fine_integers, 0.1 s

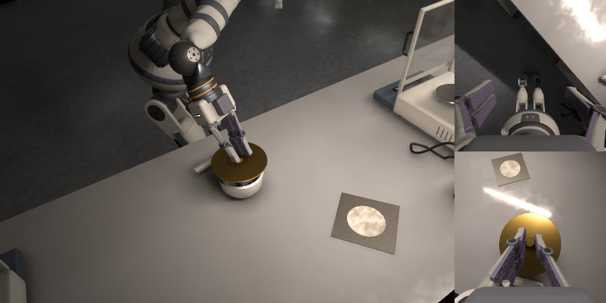R 340 -493 120, 45 -19 -87, -38 -92 0, 17. L 344 -1 265, 0 0 -100, 0 -100 0, 120. Camera 546 -1013 659, -29 66 -69, 95 31 -11
34011,-49263,12019,28931,-5759,7507,1657,34387,-74,26516,-31415,-5,-9,11998

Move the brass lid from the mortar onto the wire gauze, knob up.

34026,-49288,12201,28943,-5749,7506,0,34379,-65,26515,-31417,-5,-12,12000
